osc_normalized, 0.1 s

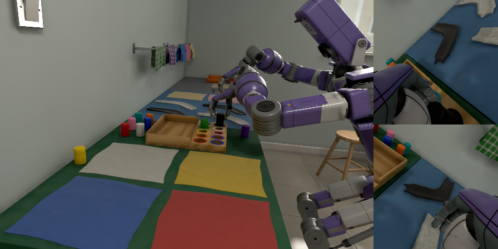R 580 -240 143, 0 0 -100, 99 10 0, 50, tips 15 14 124, 21 79 126, 4 79 125, -12 80 122. L 584 -36 66, 0 0 -100, -98 20 0, 28, tips 15 -26 124, 21 -69 125, 4 -68 124, -12 -64 122. Base. Camera 420 1154 385, 25 -92 -29, -96 -27 6

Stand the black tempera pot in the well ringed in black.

[0.000, 0.000, 0.000, 0.000, 0.000, 0.000, -0.03, 0.000, 0.000, 0.000, 0.000, 0.000, 0.000, 0.000, 0.000, 0.000, 0.000, 0.000, 0.000, 0.000, 0.000, -0.013, 0.000, 0.000, 0.000, 0.74, 0.000, 0.000, 0.000, 0.000, 0.000, 0.000, 0.000, 0.000, 0.000, 0.000, 0.000, 0.000, 0.000, 0.000, 0.000]
